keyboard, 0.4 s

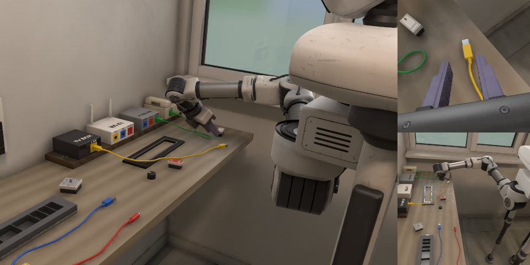R 83 446 1225, 56 71 43, 61 -1 -79, 32. Base. Camera 519, 3 35 94, 100 -8 0

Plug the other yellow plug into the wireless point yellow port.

> d4 f7 w3 e1
